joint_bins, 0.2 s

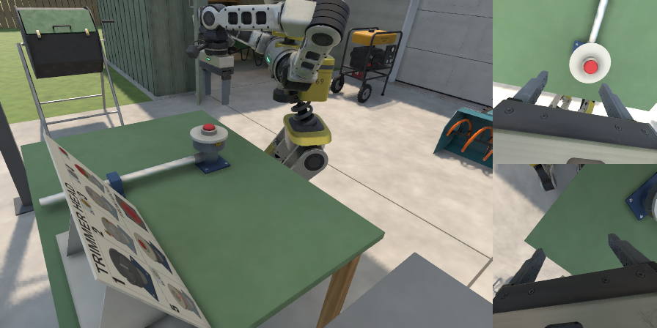R joints 109 13 -83 102 -69 97 -89, 341 14 229, 0 0 -100, 0 100 0, 110. L joints 3 127 14 122 -50 85 65, 307 314 257, 0 1 -100, 53 -85 -1, 90. Torso joints 345. Base. Camera 295 1185 553, -9 -85 -52, -100 7 6

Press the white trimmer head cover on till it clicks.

done
